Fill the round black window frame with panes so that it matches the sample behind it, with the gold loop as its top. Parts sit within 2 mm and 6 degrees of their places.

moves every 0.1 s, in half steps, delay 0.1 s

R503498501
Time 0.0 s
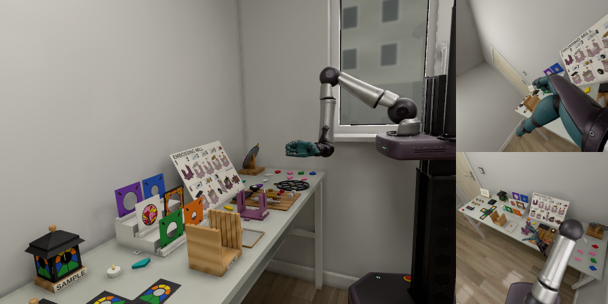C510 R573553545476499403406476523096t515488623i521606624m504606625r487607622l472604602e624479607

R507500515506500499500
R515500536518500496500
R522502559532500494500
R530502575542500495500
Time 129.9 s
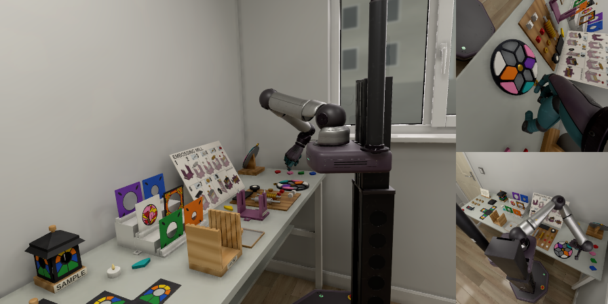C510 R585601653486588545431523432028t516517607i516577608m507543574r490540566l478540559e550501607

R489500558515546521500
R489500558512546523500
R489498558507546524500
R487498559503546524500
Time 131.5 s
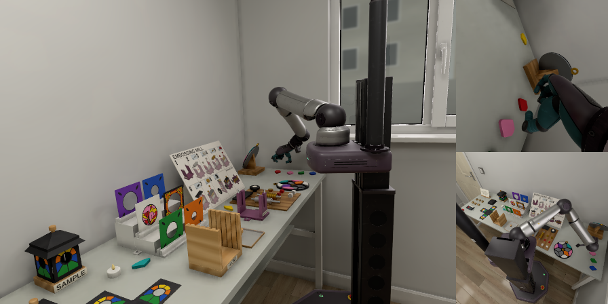C510 R577601692502590543403491524028t516517607i516577608m507543574r490540566l478540559e562499614

R488498564480548510500
R488506561481550507500
R488516557481550507500
R489532547480550505500
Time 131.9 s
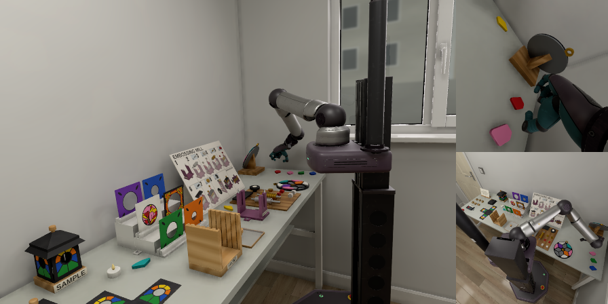C510 R575601702507595532413490548028t516517607i516577608m507543574r490540566l478540559e562501614

R491544536479550504500
R494552525479548501500
R496554516481542500500
R498540508487530498500
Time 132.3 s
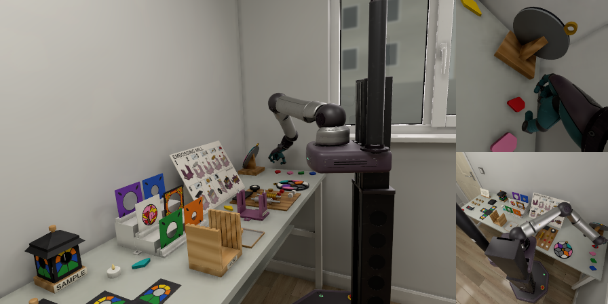C510 R574607708511598518429495570028t516517607i516577608m507543574r490540566l478540559e561507615

hold
R500508500497508499500
hold
hold
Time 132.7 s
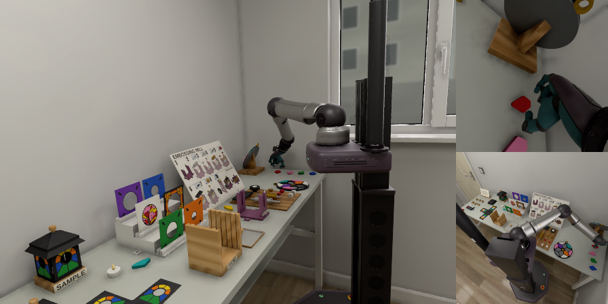C510 R574613709514598511439500579028t516517607i516577608m507543574r490540566l478540559e560512616

hold
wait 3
R503512493
R501526490
R503538489498500501500
